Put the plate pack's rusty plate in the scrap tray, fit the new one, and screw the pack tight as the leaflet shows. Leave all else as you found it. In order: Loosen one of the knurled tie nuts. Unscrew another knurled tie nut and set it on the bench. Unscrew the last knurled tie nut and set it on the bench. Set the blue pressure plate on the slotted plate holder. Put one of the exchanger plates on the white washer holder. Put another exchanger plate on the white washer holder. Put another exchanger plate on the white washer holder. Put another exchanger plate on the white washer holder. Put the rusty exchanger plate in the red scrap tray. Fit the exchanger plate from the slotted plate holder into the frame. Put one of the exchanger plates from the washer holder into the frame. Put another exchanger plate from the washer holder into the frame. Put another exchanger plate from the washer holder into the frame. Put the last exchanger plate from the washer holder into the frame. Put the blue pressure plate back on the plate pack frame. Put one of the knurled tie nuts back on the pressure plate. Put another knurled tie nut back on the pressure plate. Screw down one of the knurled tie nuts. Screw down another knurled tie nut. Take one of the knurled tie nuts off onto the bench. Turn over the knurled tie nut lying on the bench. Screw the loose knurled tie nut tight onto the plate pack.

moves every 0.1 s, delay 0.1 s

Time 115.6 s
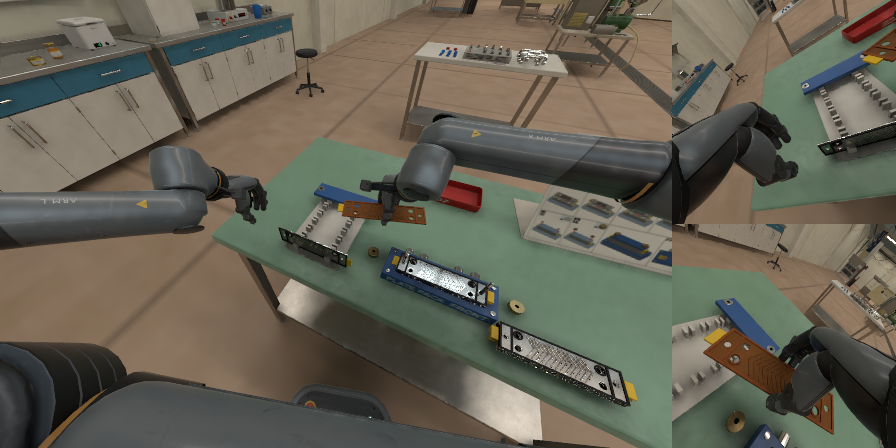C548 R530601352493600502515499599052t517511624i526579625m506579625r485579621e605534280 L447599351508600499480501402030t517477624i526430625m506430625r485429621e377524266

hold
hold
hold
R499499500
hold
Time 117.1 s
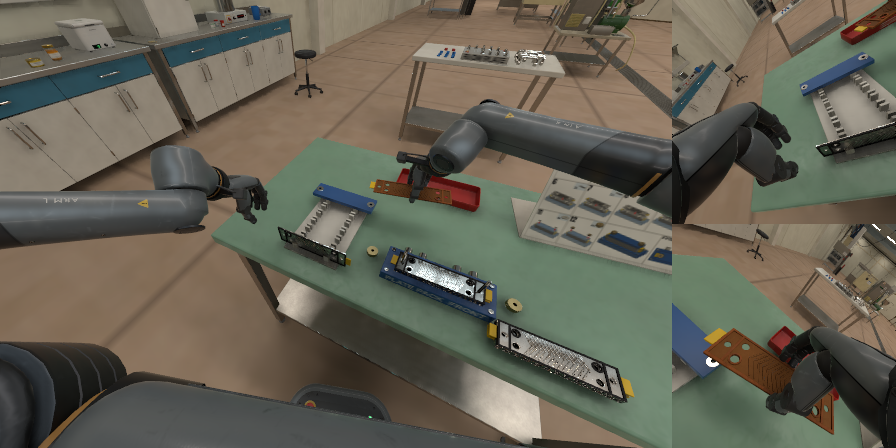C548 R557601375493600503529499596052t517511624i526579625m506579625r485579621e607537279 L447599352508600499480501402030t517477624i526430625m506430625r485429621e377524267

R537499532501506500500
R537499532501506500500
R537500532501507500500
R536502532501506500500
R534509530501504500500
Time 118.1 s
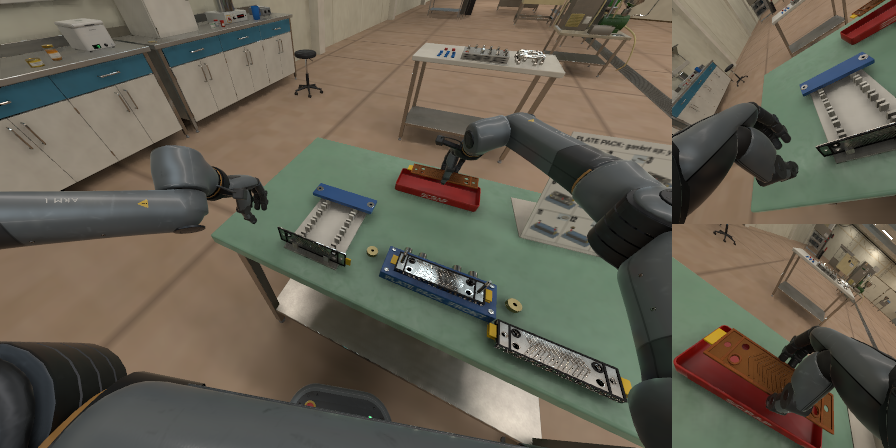C548 R592613404493600504542499591052t517511623i526579625m506579625r485579621e592551292 L447599351507600499480501402030t517477624i526430625m506430625r485429621e376524266

hold
hold
R500499500
hold
R500506501
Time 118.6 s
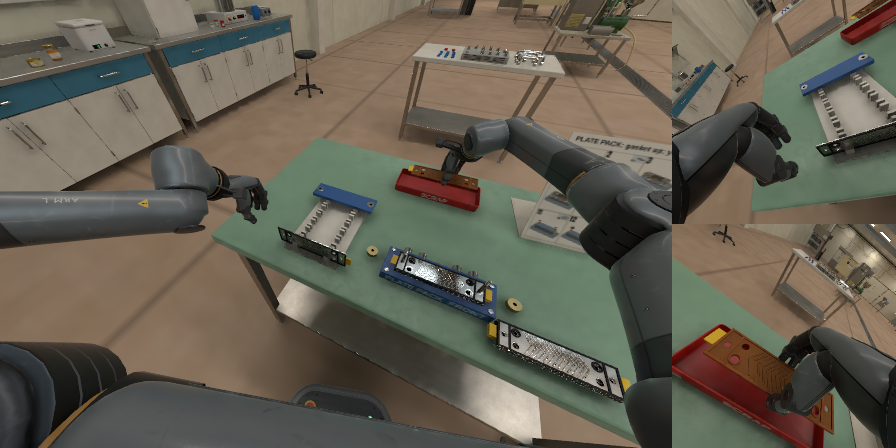C548 R592613404494600505542498591052t517511623i526579625m506579625r485579621e593551292 L447599352508600499480501402030t517477624i526430625m506430625r485429621e376524267

R500517503
R500524503499501499500
R500522502499501497500
R500518501499501496500
R499516500499501496500
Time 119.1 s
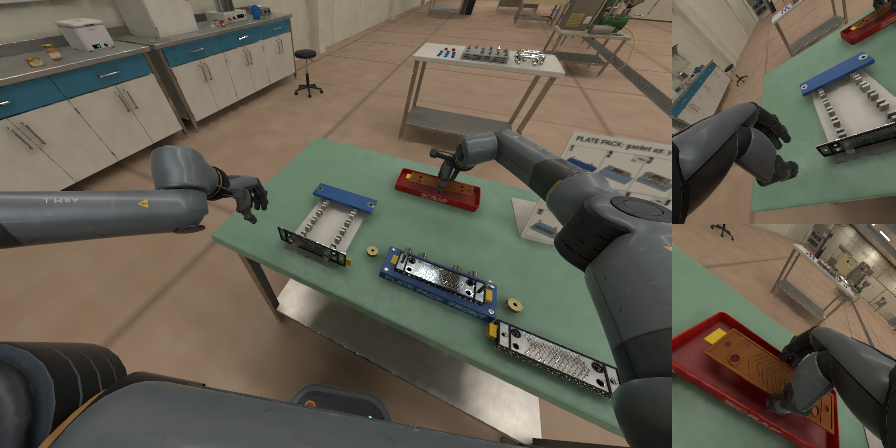C548 R592624405497600503543499590052t517511623i526579625m506579625r485579621e587556295 L447599351507600499480501402030t517477624i526430625m506430625r485429621e376524266

R499512500499501497500
R500508500
R500505500t501516498i500491499m500495499r500498500
Rt500501500i500500501m500500501r500500501
Rt500499500i500501500m500501500r500501500
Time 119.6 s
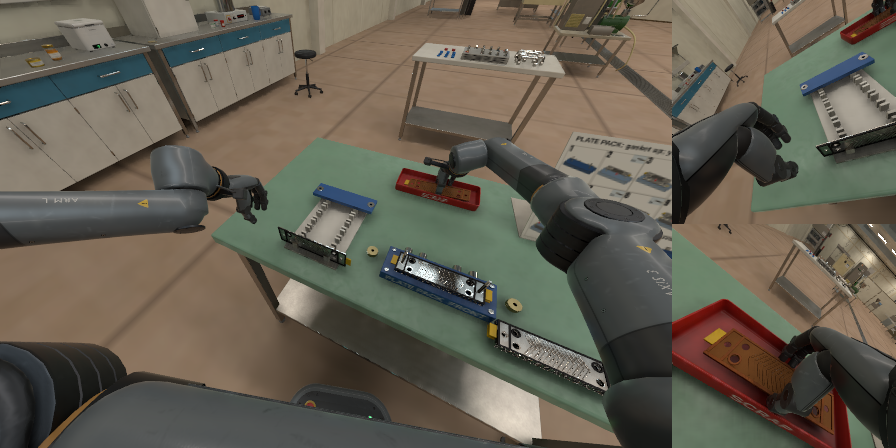C548 R592628405500600502544498590053t517510623i527580625m506579625r485579621e584558296 L447599352508600499480501402030t517477624i526430625m506430625r485429621e377524267

Rt500498500i500501500m500502500r500502500
R500499500i500502499m500503499r500502499
R501496499t500497500i500502500m500504500r500503500 L501500500
R501486499501500500500t500495500i500504500m500508500r500505500
R501473500502499502500t500496499m500508499
R498465497502498504500t500498500
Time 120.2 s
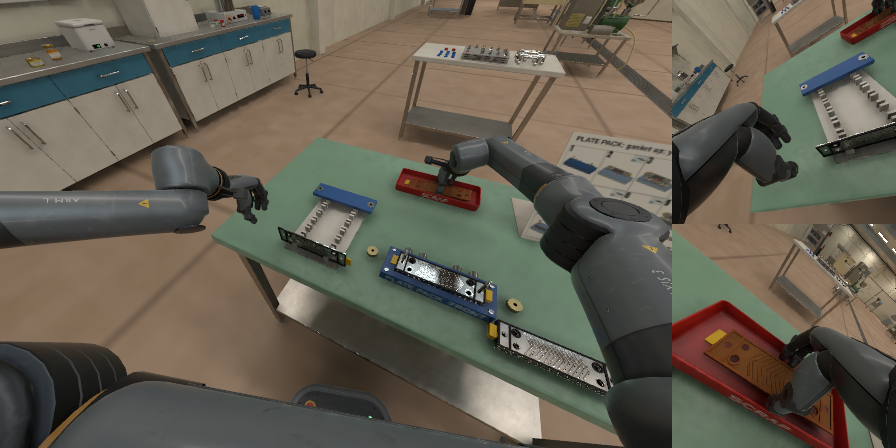C548 R592624405499600503544498590062t517506624i527584625m506585625r484584621e587555295 L447599352508600499480501402030t517477624i526430625m506430625r485429621e376524267

R494463494501499504500t500501500m500500499 L499499499
R488464488500499503500t500502500m500498500
R479466480500499502500
R472471472500499501500
R466479468500497500500
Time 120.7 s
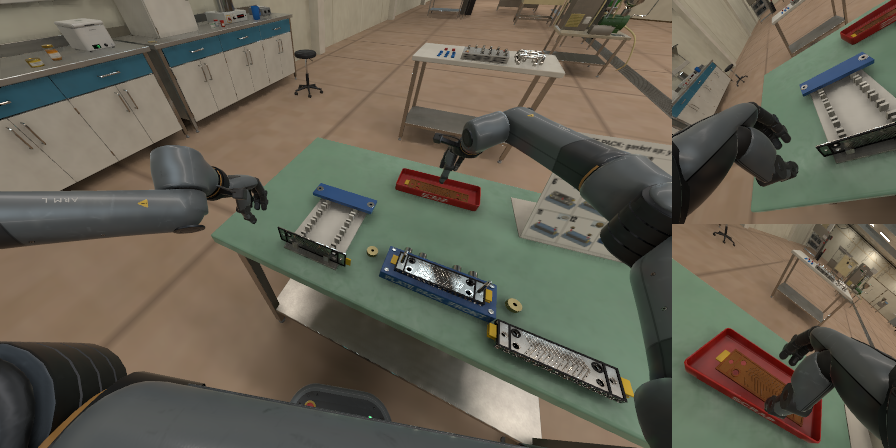C548 R585605399494600505542498591062t517507623i527586625m506586624r484586621e599543287 L447599352508600499480501402030t517477624i526430625m506430625r485429621e376524266

R462488465499495500500
R460495464499494500500
R459500464499494500500
R458501464499493500500
R457500464499493500500 L500500500
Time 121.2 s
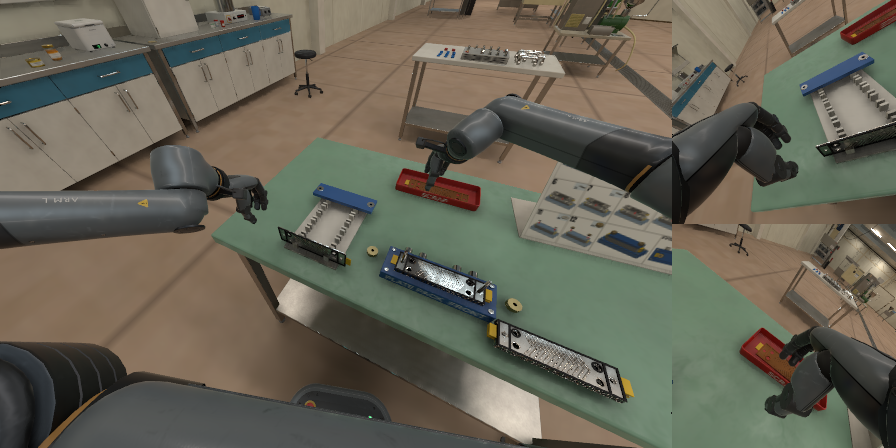C548 R564600380494600505533497594061t517508623i527586625m506585624r484586621e606537280 L447599352508600499480501402030t517477624i526430625m506430625r485429621e376524267

R458500463499493500500
R458501463499493501500
R458501464499493501500
R458501464499493500500
R458500464499494500500
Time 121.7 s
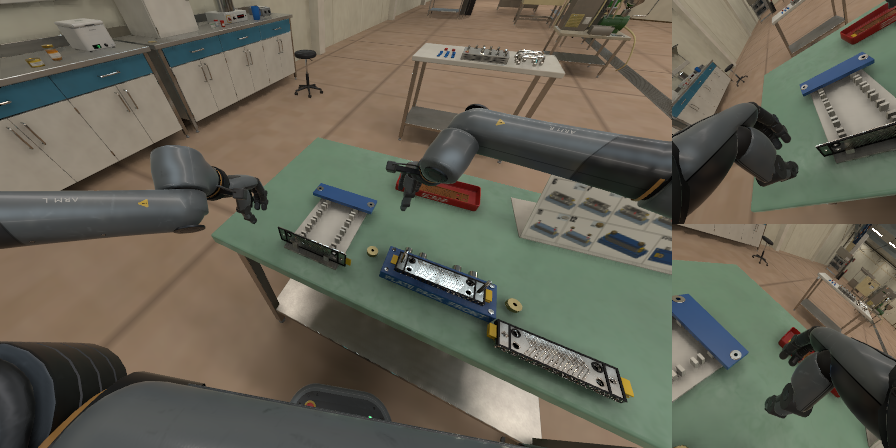C548 R541600361493600504521498598061t517508623i527586625m506585624r484586621e606535279 L447599352508600499480501402030t517477624i526430625m506430625r485429621e376524267

R468500472499495500500
R485500486
hold
hold
hold
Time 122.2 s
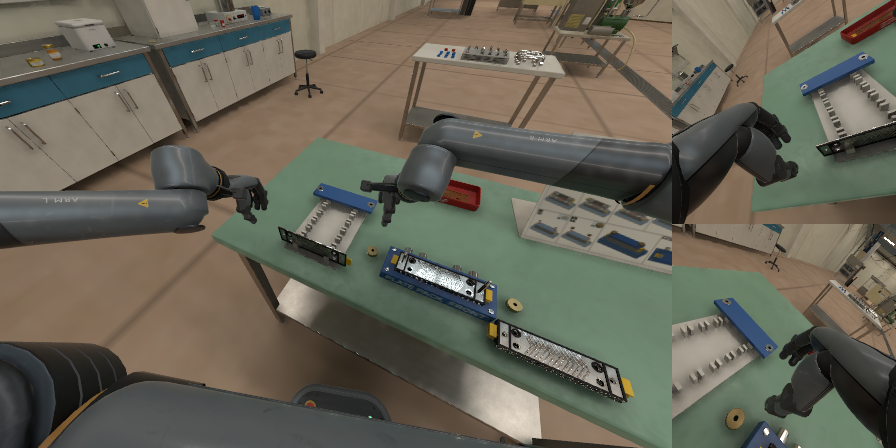C548 R530600352493600503515499599061t517508623i527586625m506585624r484586621e605534281 L447599352508600499480501402030t517477624i526430625m506430625r485429621e377524267

hold
B500500498
B496500490
B488500474
L502499499 B480501455
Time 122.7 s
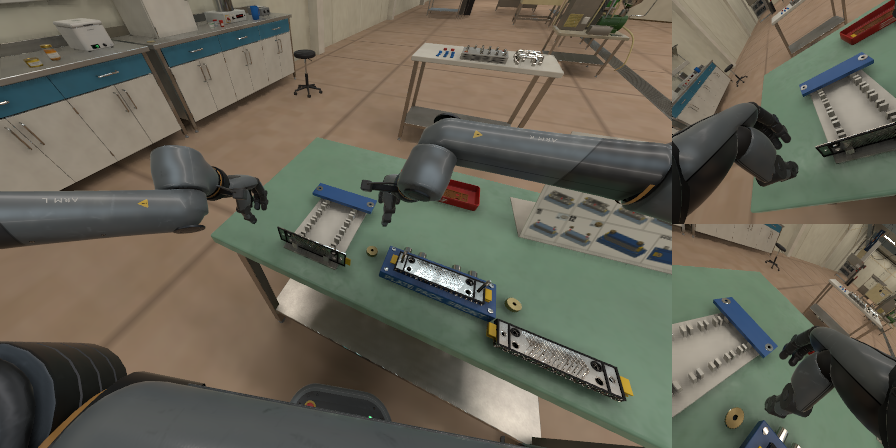C548 R530601351493600502515499599061t517508623i527586625m506585624r484586621e606534278 L447599351508600499480501402030t517477624i526430625m506430625r485429621e377524266

R502498496 B475501440
B472502434
L501499499 B472502435
B474502441
R499500501 B479501454
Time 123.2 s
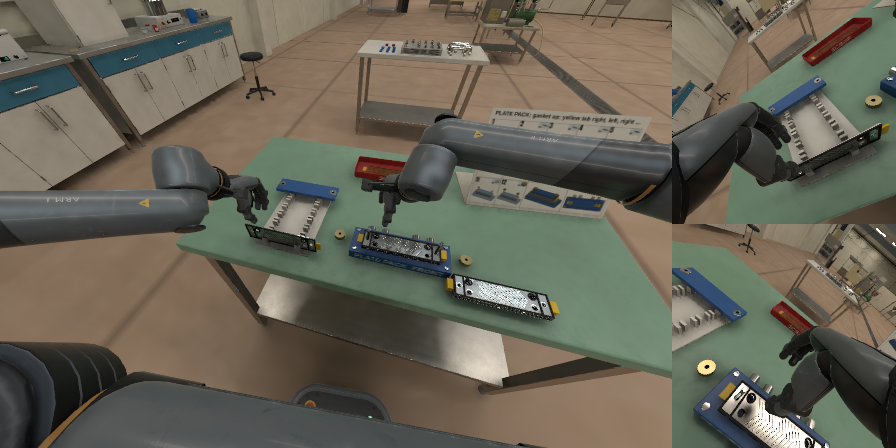C548 R530600352493600502515499599061t517508623i527586625m506585624r484586621e606534277 L448599352507600500480501402030t517477624i526430625m506430625r485429621e377524269

R499500501 B486501471
L498501501 B495500489
R498501502
L498502502
hold
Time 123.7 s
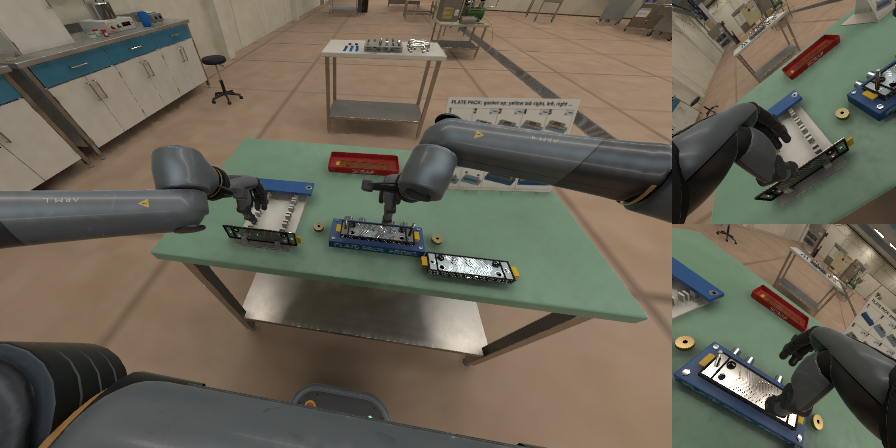C548 R530600352493600502515499599061t517508623i527586625m506585624r484586621e605534281 L447599352507600499480501402030t517477624i526430625m506430625r485429621e376524267

R500499499
hold
hold
hold
hold
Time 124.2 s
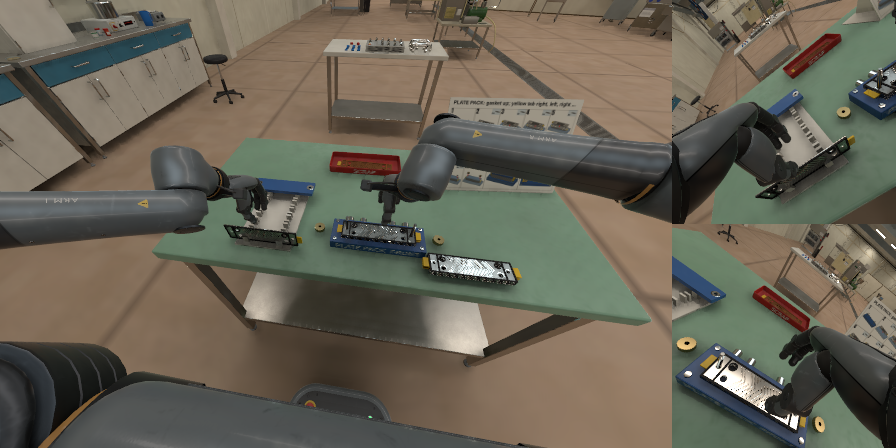C548 R530600352493600502515499599061t517508623i527586625m506585624r484586621e605534281 L447599352508600499480501402030t517477624i526430625m506430625r485429621e376524267

hold
R518500490 L500512498500498500500
R537500482 L499524497501497500500
R545500478 L500518497
R545499478 L501506498
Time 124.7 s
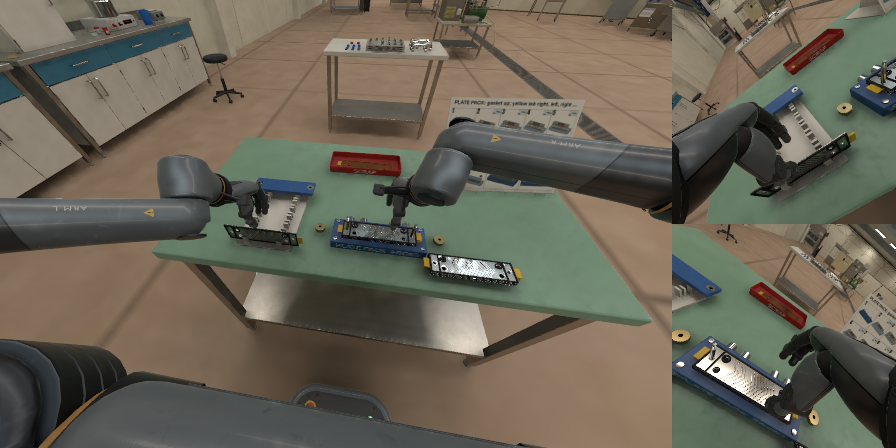C548 R540600347493600503515499599061t517508623i527586625m506585624r484586621e613533269 L447605351507600500482501402030t517477624i526430625m506430625r485429621e377525268

R544500478
R542500479
R542500479
R543501479 L499500500
R543501479
